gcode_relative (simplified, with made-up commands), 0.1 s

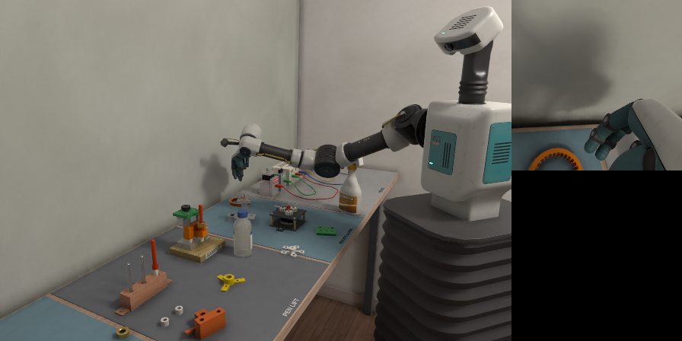R 438 -712 119, 0 0 -100, 8 -100 0, 21, tips 15 29 124, 23 64 126, 7 65 125, -10 41 66, -21 39 60. Base. Camera 850 785 567, -30 -92 -26, -95 31 -1

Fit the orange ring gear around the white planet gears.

G91 G1 X-0.2 Y0.2 Z-1.0 A0.0 B0.0 C0.0 S21.0
M100 (index) 0.0 1.0 0.0
